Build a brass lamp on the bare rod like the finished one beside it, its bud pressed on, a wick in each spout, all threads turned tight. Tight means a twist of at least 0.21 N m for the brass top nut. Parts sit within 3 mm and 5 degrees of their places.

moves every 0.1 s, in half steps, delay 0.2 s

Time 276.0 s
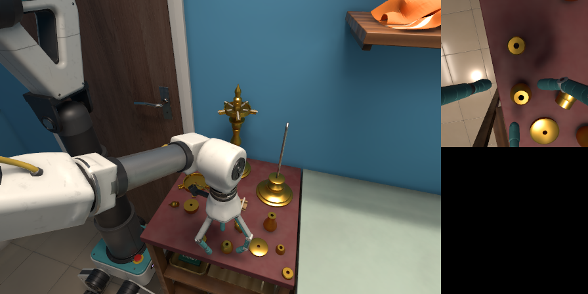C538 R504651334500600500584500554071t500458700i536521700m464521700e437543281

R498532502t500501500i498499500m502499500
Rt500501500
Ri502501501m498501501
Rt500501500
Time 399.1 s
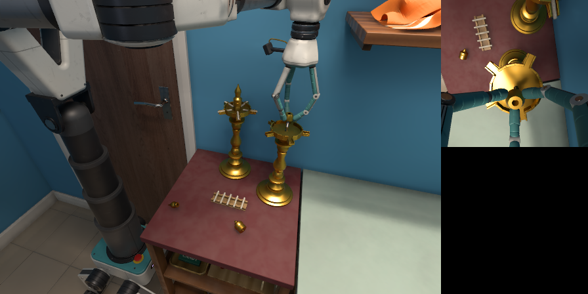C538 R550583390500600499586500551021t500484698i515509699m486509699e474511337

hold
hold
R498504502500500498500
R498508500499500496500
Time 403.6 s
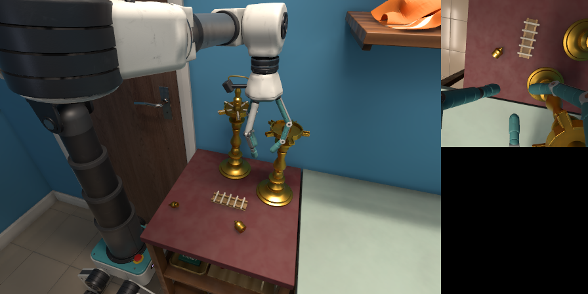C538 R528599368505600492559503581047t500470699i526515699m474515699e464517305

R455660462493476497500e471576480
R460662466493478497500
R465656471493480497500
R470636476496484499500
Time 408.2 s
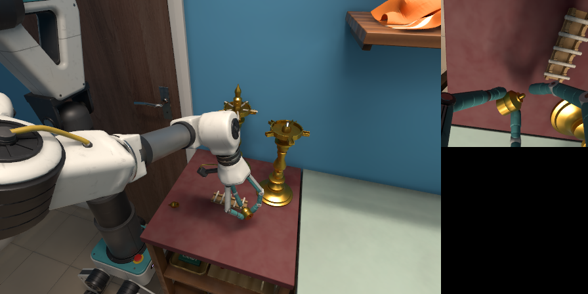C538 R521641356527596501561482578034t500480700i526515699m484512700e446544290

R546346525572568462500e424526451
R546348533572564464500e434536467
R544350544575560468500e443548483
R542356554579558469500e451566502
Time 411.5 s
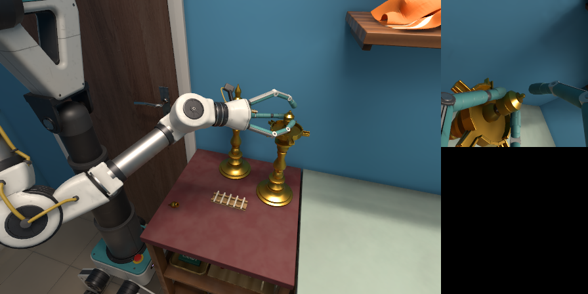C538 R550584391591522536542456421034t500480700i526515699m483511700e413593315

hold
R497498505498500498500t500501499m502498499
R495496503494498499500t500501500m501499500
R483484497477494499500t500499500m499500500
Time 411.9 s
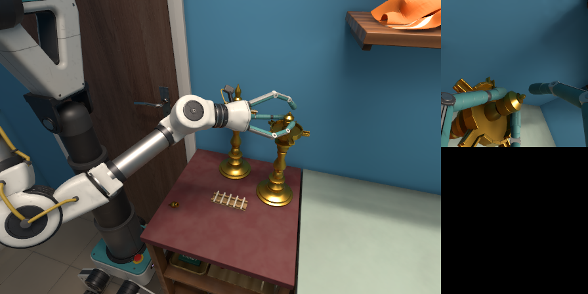C538 R550585391591522536542455421034t500481700i526515699m483511700e413594316

R469470490456488497500t500499500i501501500
R455454483423476496500t500498500i502501500m499499499e563396374
R450446478394462494500t500497500i503502500m499500499e591346350
R454444475374450494500t500491500i506503500m494503500e609304350
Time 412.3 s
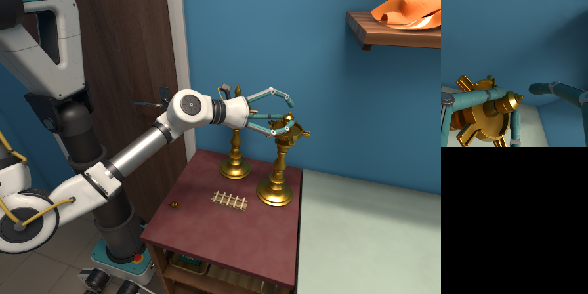C538 R547583390590526536544445429037t500479700i526515699m481513701e415591311

R462450475366438494500i505503500m493503499
R474452481364428494500i503501500m495502499
R483454487368420495500i499500500
R497454495372412494500t500500499i497499500
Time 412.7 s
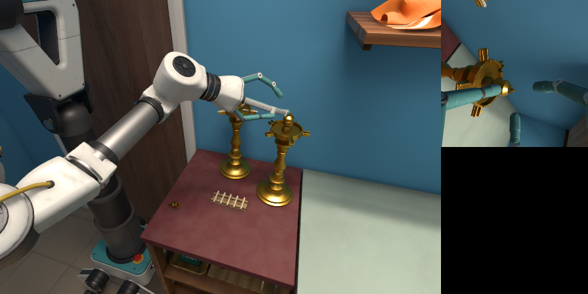C538 R541575386582545535551415490051t500471700i532518699m475515700e430566290

R507456503378406495500i496498500
R518460506384400494500i496498500
R525464513393396496500i496497500
R530472516401394496500
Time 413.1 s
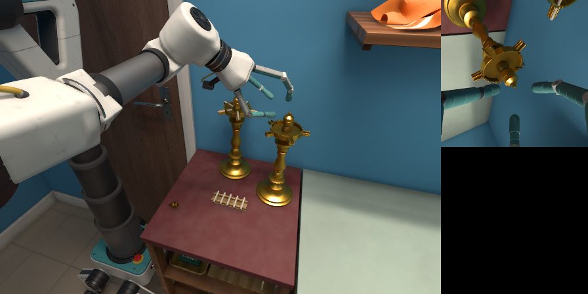C538 R539571385568566532534433566049t500470699i529517699m474515699e444532283

R533480520410394499500e549344567
R533490520418394501500e545372576
R533500520425396504500
R531510520432396506500
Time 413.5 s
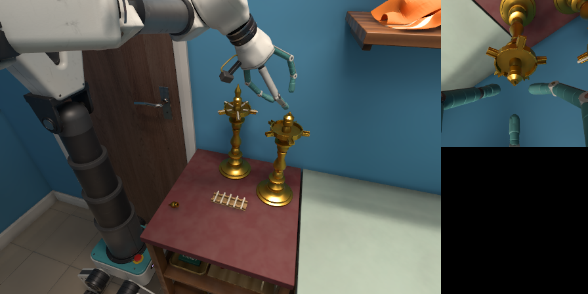C538 R543568387553580527485478596047t500470699i526515699m474515699e454505290

R526518519436396507500
R524524517441392510500
R522530516444390514500
R520536516448388517500
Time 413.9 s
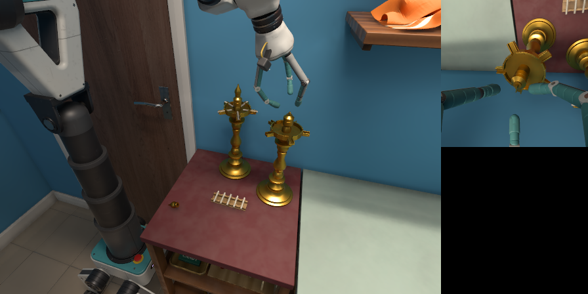C538 R547571389537591520436510576047t500470699i526515699m474515699e461492303

R518540517453386520500
R515544515460386523500e542536612
R515544513464386524500e537544615
R511540512472398524500e530542612
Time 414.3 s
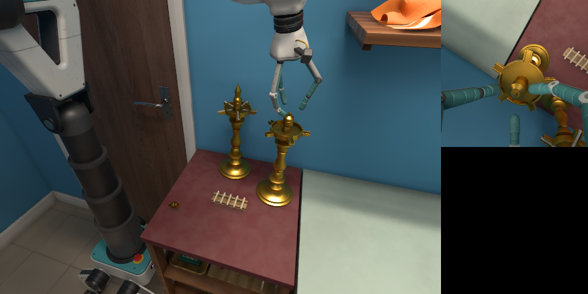C538 R550577390519598510404516522047t500470699i526515699m474515699e468493319

R508534511480414523500
R504522507489442515500
hold
R498502500496486503500
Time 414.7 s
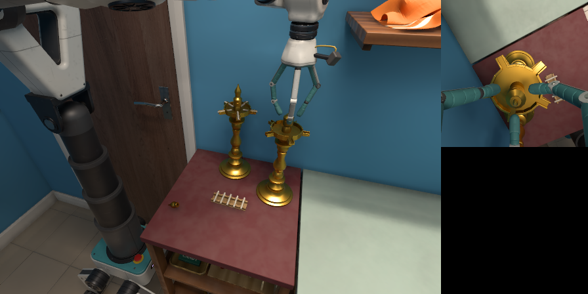C538 R551584391502600502405503469047t500470699i526515699m474515699e473499336

hold
hold
hold
R496498501t500502500i498499500m502499500
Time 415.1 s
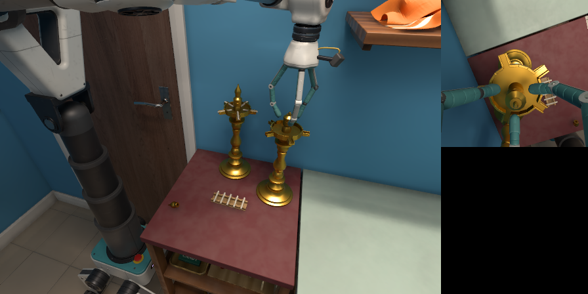C538 R551585391500600500408500460047t500470699i526515699m474515699e474501340

Rt500508500i493496500m507496500
Rt500511500i490495500m510494500
R496496501500508498500t500511500i490495500m510494500
R498496502500546498500t500510500i491495500m509494500
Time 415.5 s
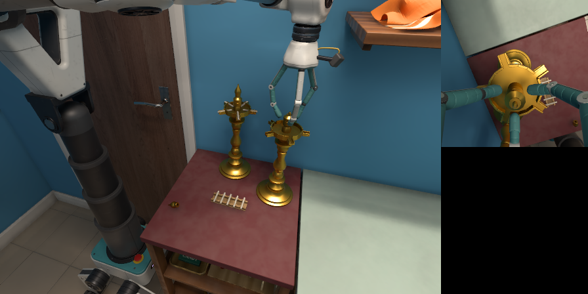C538 R551585391500600500408500460037t500475699i522512699m478513699e474501340

R498498502500588500500t500503499i495497498m504497498e497492507
R498498502500624500500t500508496i488493495m511493495
R498498502500636500500t500514494i481490492m518489492
R498498502500620500500m517489493e497492507
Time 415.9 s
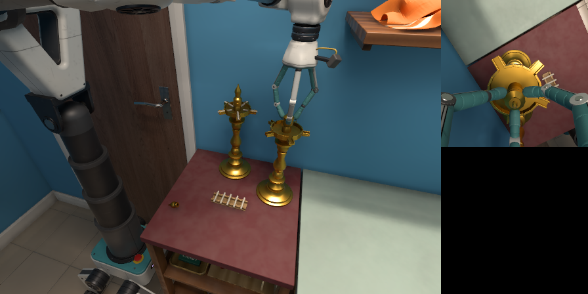C538 R551584391500600500401500485026t500481700i517510700m483510700e474501340

R498496502500592500500t500513496
R496496503500570500500
R496496503500556500500
R496496503500552500500
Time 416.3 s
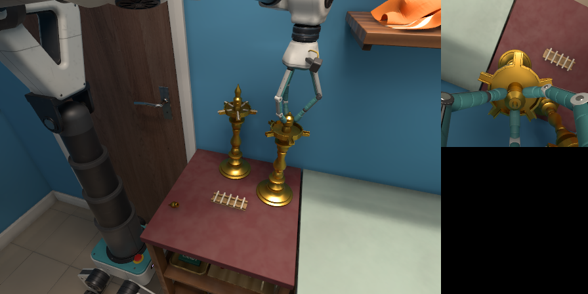C538 R551585390500600500411500545025t500482698i517509699m484510699e474499340

R496496503500556500500e500494508
R496496503500580500500
R496496503500610500500e501486514
R496498503500634500500
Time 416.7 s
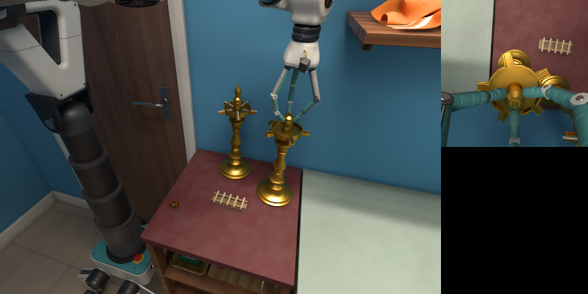C538 R551585390500600500428500569025t500482698i516509699m484510699e474498340

R498496502500646500500e497484513
R496496503500650500500
R498496502500650500500e498480519
R496498503500652500500
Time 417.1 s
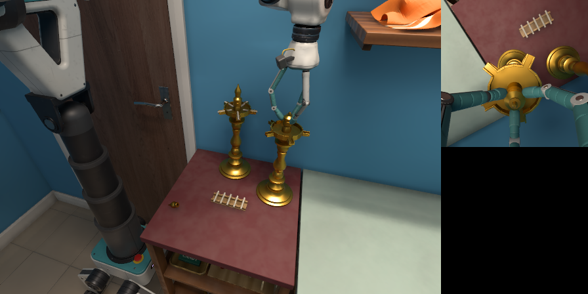C538 R551585390500600500488500599025t500482698i517509699m484510699e473496342

R498496502500652500500
R498498502500652500500e498484519
R498496502500652500500
R498496502500652500500e498478527
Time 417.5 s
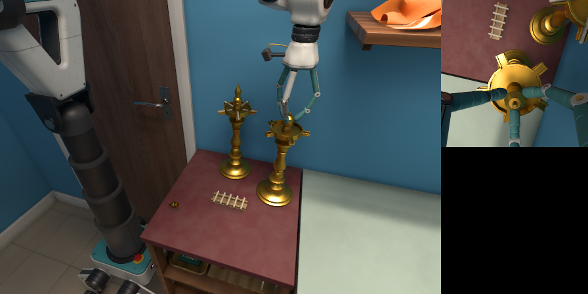C538 R550585390500600500564500577025t500482698i517509699m484510699e473492343

R499498504500652500500
R498496502500652500500e501496514
R498496502500652500500t500512496i481492493
R498498502500652500500e505510503
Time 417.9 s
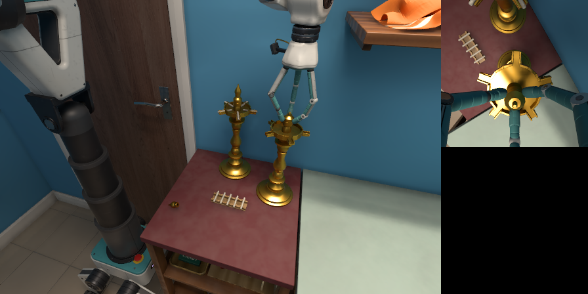C538 R550585390500600500600500507024t500482699i517509699m484510699e472488346

R498498502500652500500
R498498502500652500500e503508504
R498496502500652500500
R498498502500652500500
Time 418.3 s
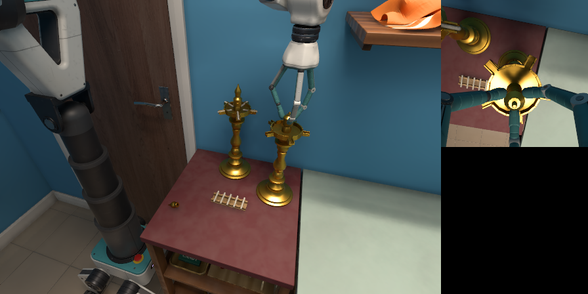C538 R551585391500600500574500432025t500481698i516509699m484509699e472488347

R498496502500652500500e503506505
R498496502500652500500
R498498502500646500500
R498498502500608500500
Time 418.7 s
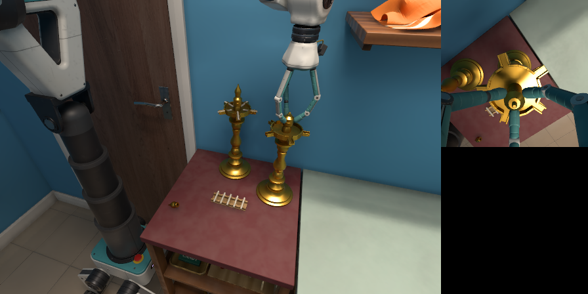C538 R551585391500600500502500400024t500482698i516509699m483509699e472487348

R498496502500564500500
hold
hold
hold
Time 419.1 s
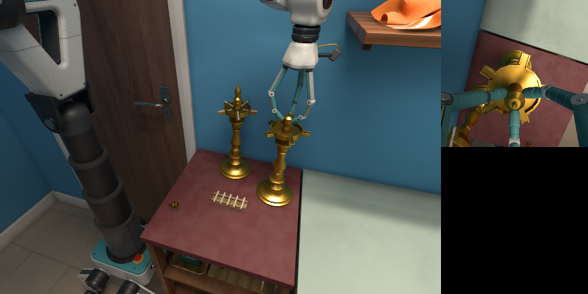C538 R551585391500600500448500414024t500482698i516510699m483509699e472487348

hold
R496496503498492498500t500509497i487493495m513492495
R496496503500478498500t500503500i495497499m504497499
R496496503500446500500t500499500i501500500m499500500
R498498502500414500500t500499500i501500500m499501500e505520493
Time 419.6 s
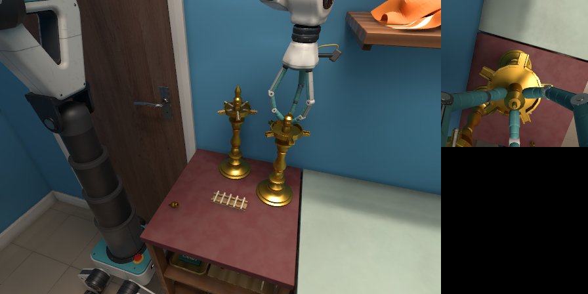C538 R551585391500600500447500415025t500482698i516510699m483509699e472487348

R496498503500384500500t500498500i502500500m499502500
R496500503498364500500t500498500i502501500m499502500
R496498503500354500500t500498500e505528485
R498498500500348500500i502501500m499501500
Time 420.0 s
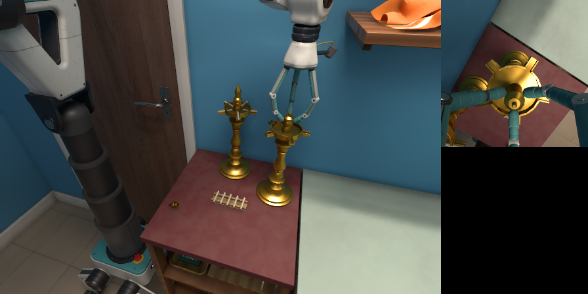C538 R551585391500600500482500402029t500480699i517511699m481510699e472488347

R498498500500346500500t500498500i502501500m499501500e504524489
R496498503500346500500i502501500m499501500
R496498503498346500500t500498501
R496500503498346500500i501500500m499500500e503528493
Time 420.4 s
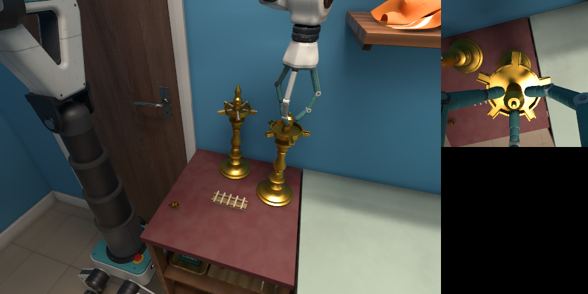C538 R551585391500600500557500418033t500477699i520512699m480512699e473492344

R498498502500346500500
R498498502500344500500e504522497
R498498502500344500500
R498498502500344500500e500516498
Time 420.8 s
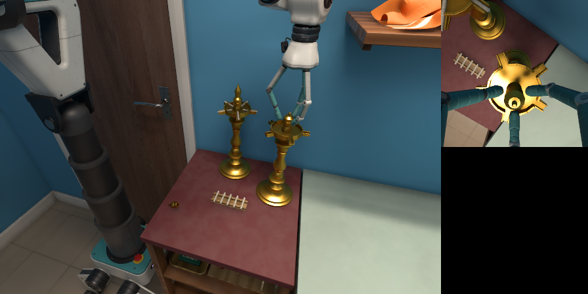C538 R551585390500600500599500486036t500475700i521512699m479512699e473496342

R496498503500346500500
R496498503500346500500
R498498502500346498500e504520497
R498498502498346498500
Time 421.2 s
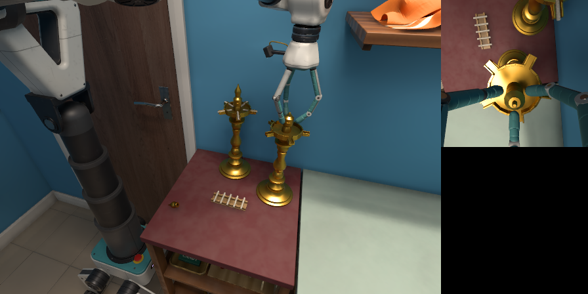C538 R551585390500600500577500564036t500475700i521512699m479512699e474498340

R498498502498346498500e502516502
R496498503498346500500
R498498502500344500500e503514504
R498498502500344500500
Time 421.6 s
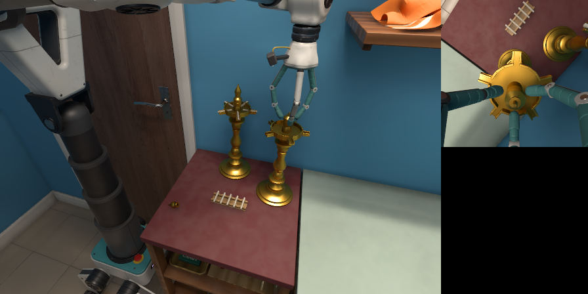C538 R551585390500600500505500600036t500475700i521512699m479512699e474501339

R498498502500344500500
R496498503500346500500e503516504
R497498505500346500500
R496498503500346498500e502508502
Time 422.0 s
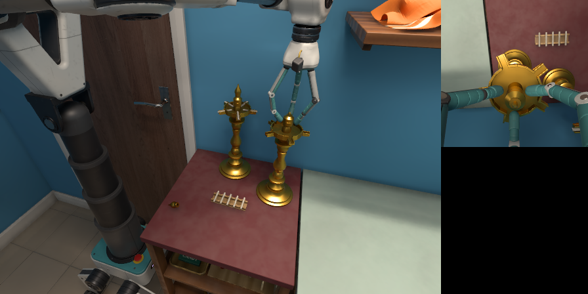C538 R551585390500600500430500571036t500475700i521512699m479512699e474503339

R498498502500346498500
R498498502500352498500
R498498502498390500500e500506508
hold
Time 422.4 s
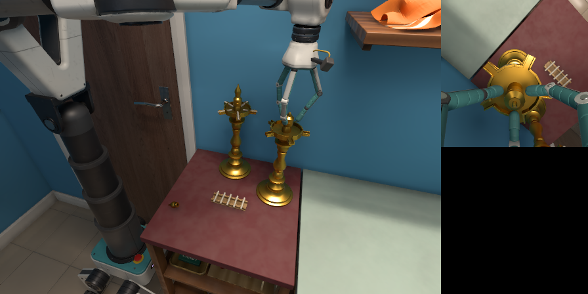C538 R551585390500600500400500497036t500475700i521512699m479512699e474504338

R497498505500472500500
hold
R496498503
hold
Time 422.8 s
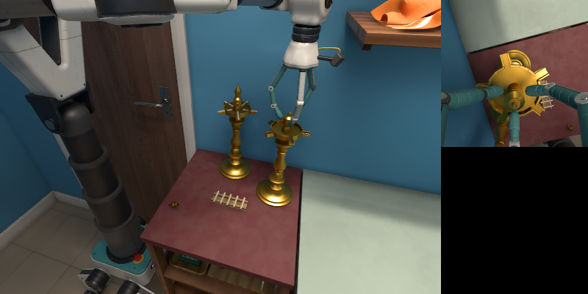C538 R551585390500600500412500452036t500475700i521512699m479512699e474505339

Rt500503500i498499500m502499500
Rt500509500i493496500m507496500
Rt500512500i490494500m510494500
Rt500504499i496497499m504498499
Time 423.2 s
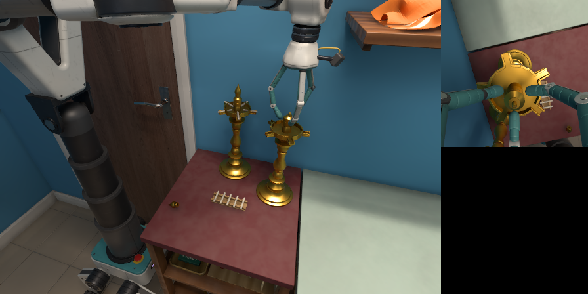C538 R551585390500600500413500450036t500476700i521512699m479512699e474505338

Rt500507496i491495496m509495496
Rt500512494i484491493m516491493
Rt500514495i483490493m517490493
hold
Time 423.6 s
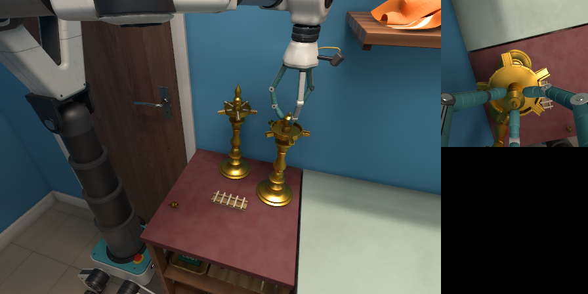C538 R551585391500600500413500451026t500481700i517510700m483510699e474505338

R498496502500508500500i483490494m517490494
R498496502500546500500t500514496
R498496502500590500500
R498496502500626500500e502494508
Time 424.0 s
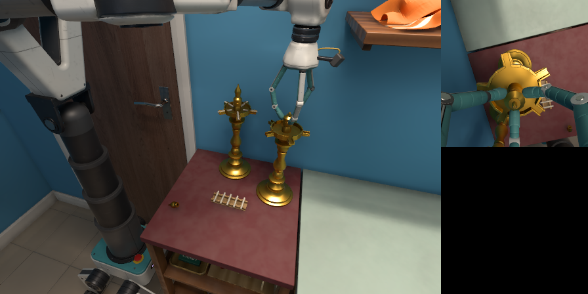C538 R551585391500600500412500452025t500482699i516509699m484509699e474505338

R496496503500644500500i482491493m517489493
R496496503498652500500
R496496503498654500500e498488509
R496496503500654500500
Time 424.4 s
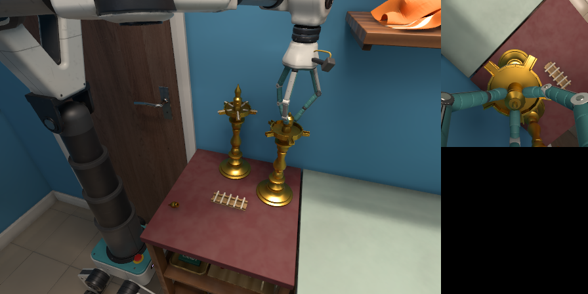C538 R551585391500600500401500514024t500482699i517509699m484510699e474504338

R498496502500654500500
R496496503500654500500e500490508
R498496502500656500500
R498496502500656500500e500488510
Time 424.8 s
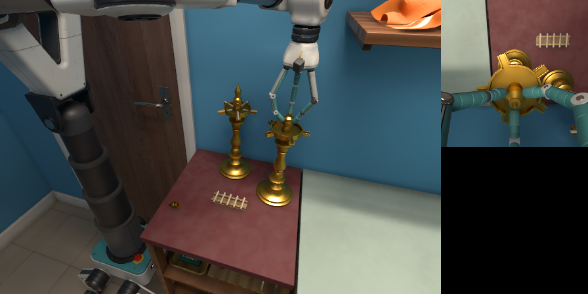C538 R551585390500600500443500582024t500482699i516509699m484510699e474503339

R498496502500656500500
R498496502500654500500e501488512
R498496502500654500500
R498496502500654500500e499482513
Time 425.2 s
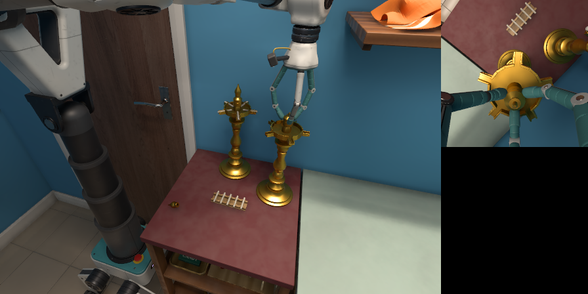C538 R551585390500600500522500598024t500482699i517509699m484510699e474501339

R498496502500654500500t500513496i481491493m516488493
R498496502500656500500
R498496502500656500500e499486513
R498496502500656500500
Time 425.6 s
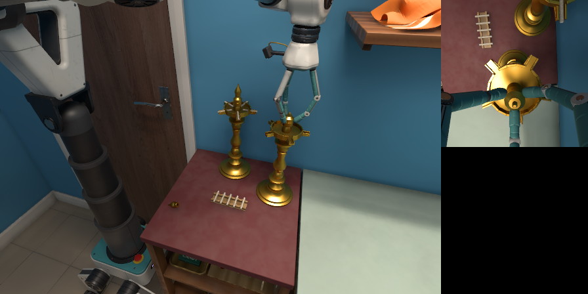C538 R550585390500600500586500551024t500482699i517509699m484509699e474498340

R498496502500654500500
R498496502500654500500e499484516
R498496502500654500500
R498496502500654500500e498480519
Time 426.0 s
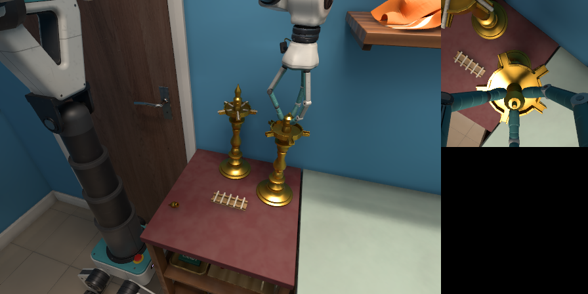C538 R551585391500600500596500470024t500481699i516509699m484509699e473496342

R498496502500654500500
R498496502500654500500e496480519
R496496503500656500500
R496496503500656500500e497478525
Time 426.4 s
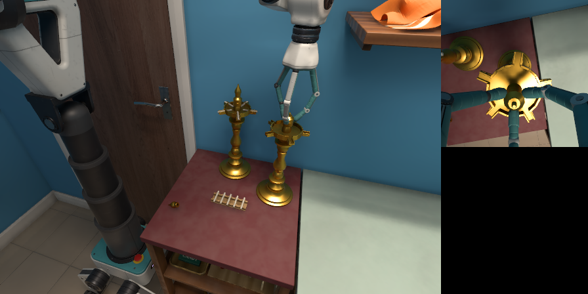C538 R551585391500600500543500410024t500481699i516509699m483509699e473492344

R496498503500648500500
R498496502500608500500
R496496503498564500500
hold
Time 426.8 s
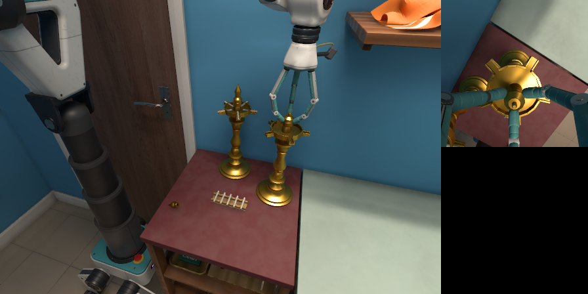C538 R551585391500600500464500407024t500482699i516510699m483509699e472489347

hold
hold
hold
R496496503500490500500t500510497i487493495m513492495
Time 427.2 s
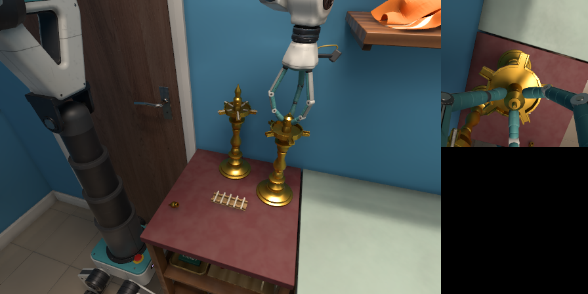C538 R551585391500600500448500415024t500482699i516509699m483509699e472488348

R496496503500476500500t500503499i495497499m505497499
R496496503500446500500t500499500i501500500m499500500
R496496503500416500500t500499500i501500500m499501500e503516493
R496498503500386500500t500498500i502500500m499501500
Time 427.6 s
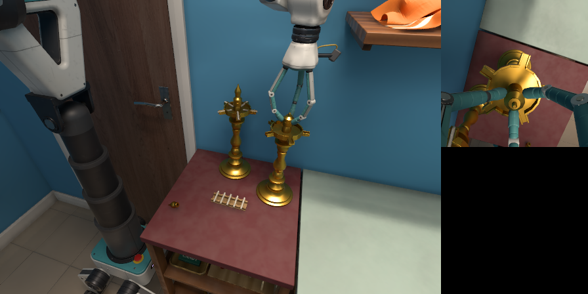C538 R551585391500600500453500412026t500481699i516510699m482509699e472488348

R498498502500364500500t500498500i502501500m498502500
R498500500500352500500t500497500e503526485
R498500500500348500500t500498500
R498498500500346500500t500498500i502501500m499501500
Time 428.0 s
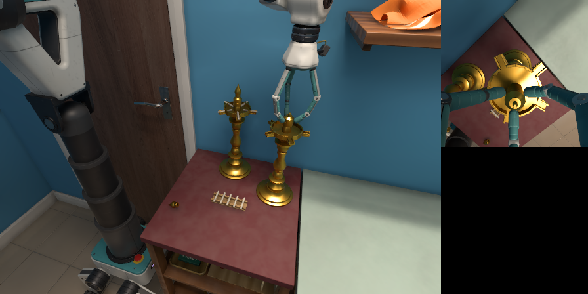C538 R551585391500600500511500401031t500478699i519511699m480510699e473490346

R496498503500346500500m499501500e504526489
R496498503500346500500
R498498502500346500500i501500500m499501500e503524493
R498498502500346500500m500501500
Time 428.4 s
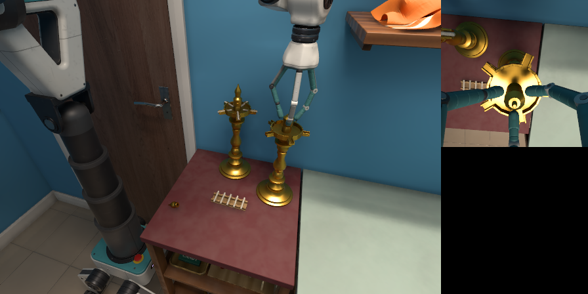C538 R550585390500600500580500440035t500476699i521512699m479511699e473494343

R498498502500346500500e504524497
R498498502500346500500
R498498502500344500500t500499500e502520500
R496498503500344500500
